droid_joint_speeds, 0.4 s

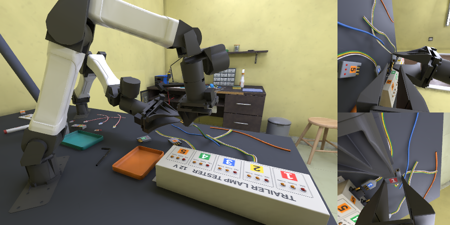R joints -6 24 84 58 80 47, 474 -283 96, 27 14 -95, 75 59 30, 32. L joints 63 51 78 -21 108 -103, 448 -252 102, 69 -66 -29, -2 -42 91, 25. Camera 254 -734 279, 31 91 -30, 95 -33 -2

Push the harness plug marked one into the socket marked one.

[0.00, 0.00, 0.00, 0.00, 0.00, 0.00, 0.71, -0.03, 0.20, -0.32, 0.13, -0.01, 0.00, 0.67]
